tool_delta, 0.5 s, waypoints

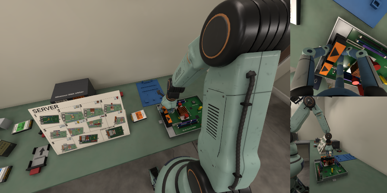R 141 641 378, -4 100 2, 97 4 24, 15, tips 0 -25 146, 7 9 142, -5 9 142. Base. Camera 695, 0 79 61, 100 0 0

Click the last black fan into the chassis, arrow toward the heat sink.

R499500509500499500499t500534482i477482478m522481477 B500500500
